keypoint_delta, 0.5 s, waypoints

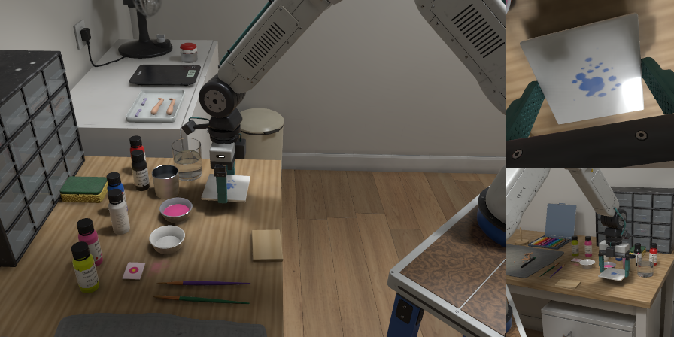R -62 615 906, 0 100 0, 11 0 99, 99. Camera 1407, 0 53 85, 100 0 0

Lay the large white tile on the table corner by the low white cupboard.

R545505583500501508499501490
